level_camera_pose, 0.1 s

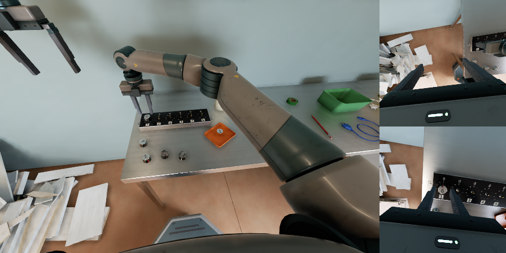R -228 439 498, 0 100 0, 99 0 12, 46. L -480 201 454, 0 100 0, 99 0 12, 128. Camera 524, 0 74 67, 100 0 0
R443610374500600500599500512046 L380550363500600500599500512128

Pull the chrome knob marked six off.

R443611374500600500599500512046
